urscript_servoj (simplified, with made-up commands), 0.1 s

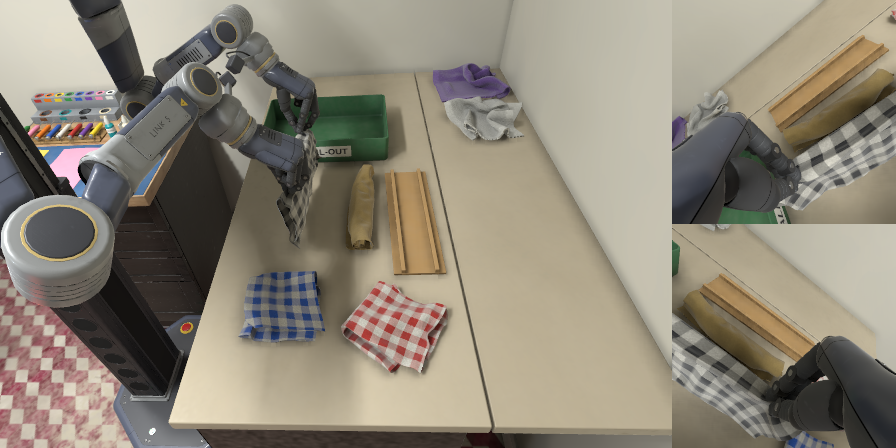R joints 31 58 -97 106 22 -78 77, 460 -29 162, 0 7 -100, 100 6 0, 0, tips 15 40 126, 25 49 125, 5 50 126, -10 43 56, -22 42 51. L joints 37 9 -40 113 8 -82 4, 460 170 162, -1 -7 -100, -100 8 0, 0, tips 15 -40 125, 23 -46 124, 6 -52 125, -10 -43 56, -22 -42 51. Torso joints 807. Base. Camera 602 -631 641, -8 71 -70, 100 4 -7
right: servoj([0.5428, 1.0094, -1.6956, 1.8416, 0.3911, -1.3682, 1.3363])
right: rq_move(255)
right: set_thumb([0.015, 0.040, 0.126])
right: set_index([0.025, 0.049, 0.125])
right: set_middle([0.005, 0.050, 0.126])
right: set_ring([-0.010, 0.043, 0.056])
right: set_little([-0.022, 0.042, 0.051])
left: servoj([0.6399, 0.1536, -0.7057, 1.9697, 0.1451, -1.4338, 0.0689])
left: rq_move(255)
left: set_thumb([0.015, -0.040, 0.125])
left: set_index([0.023, -0.046, 0.124])
left: set_middle([0.006, -0.052, 0.125])
left: set_ring([-0.010, -0.043, 0.056])
left: set_little([-0.022, -0.042, 0.051])
set_torso([0.807])
set_base([0.000, 0.000, 0.0000])

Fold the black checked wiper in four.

right: servoj([0.5351, 1.0127, -1.6805, 1.8003, 0.4011, -1.3389, 1.3139])
right: set_thumb([0.017, 0.061, 0.118])
right: set_index([0.021, 0.041, 0.122])
right: set_middle([0.005, 0.042, 0.121])
right: set_ring([-0.011, 0.043, 0.056])
left: servoj([0.6219, 0.1957, -0.7048, 1.9224, 0.1578, -1.4147, 0.0918])
left: set_thumb([0.017, -0.058, 0.118])
left: set_index([0.021, -0.040, 0.121])
left: set_middle([0.005, -0.046, 0.121])
left: set_ring([-0.011, -0.044, 0.056])
left: set_little([-0.021, -0.041, 0.051])
